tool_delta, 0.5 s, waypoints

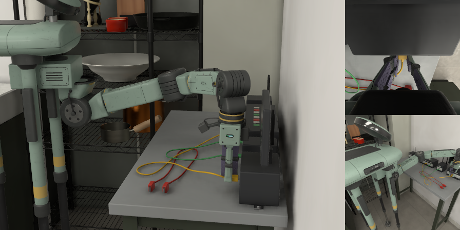R 146 494 1180, -2 100 2, -18 2 -98, 20. Base. Camera 1426, 0 27 96, 100 1 0

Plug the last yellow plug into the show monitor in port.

R505499500499501500480 B500500500
